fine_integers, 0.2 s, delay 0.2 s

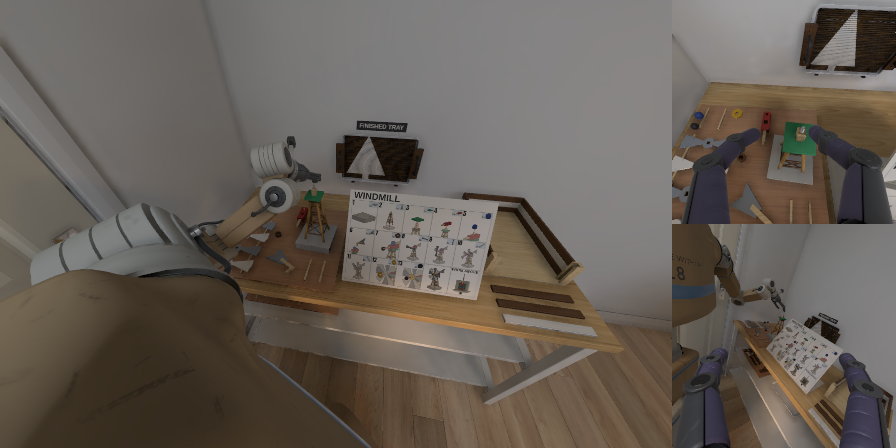R 382 -260 367, 5 100 -7, 95 -2 30, 126, tips 0 -74 146, 0 74 147. L 405 584 284, 59 50 -63, 67 -74 5, 56, tips 0 37 146, 0 -36 146. Base. Head 48 41. Camera 75 62 635, 50 56 -66, 74 -67 0
38180,-25982,36746,-11370,-14690,-14191,12610,0,-7440,14612,0,7364,14674,40510,58428,28448,-24330,-9789,-11801,5580,0,3672,14570,0,-3569,14619,0,0,0,8369,7147

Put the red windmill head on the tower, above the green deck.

38270,-25963,36730,-11389,-14676,-14174,12610,0,-7436,14613,0,7360,14675,43485,68781,29629,-24358,-10746,-9448,5734,0,3736,14575,0,-3701,14625,-1,-3,3,8362,7146
